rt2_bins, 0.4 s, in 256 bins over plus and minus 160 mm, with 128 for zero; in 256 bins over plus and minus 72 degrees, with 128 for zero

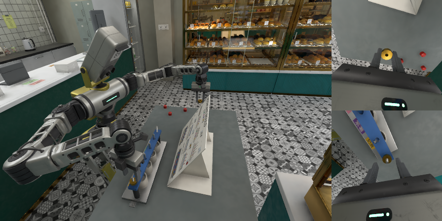R 437 -249 1001, 0 0 -100, 100 3 0, 49. L 465 398 1011, 1 0 -100, -96 -27 -1, 28. Base. Camera 783 -521 1529, -46 72 -52, 86 51 -6

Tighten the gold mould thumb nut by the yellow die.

0 128 128 128 128 128 128 141 102 59 138 128 128 128 221 128 128 128
